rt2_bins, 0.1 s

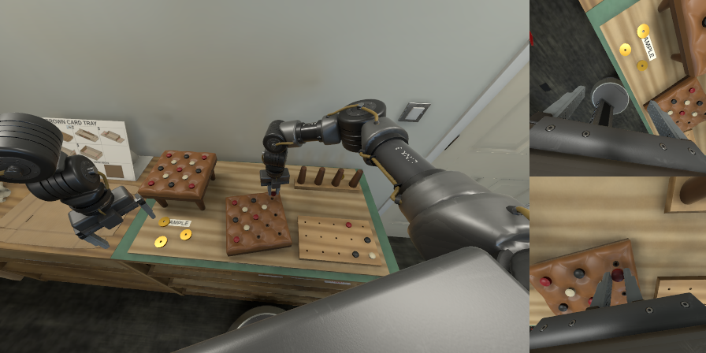R 568 -185 115, 0 0 -100, -15 -99 0, 22. L 440 272 284, 0 0 -100, 48 -88 0, 110. Base. Head -16 49. Camera 126 -20 749, 63 -18 -75, -27 -96 0

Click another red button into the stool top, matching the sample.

0 128 129 127 128 128 128 255 128 128 128 128 128 128 0 128 128 128 128 128
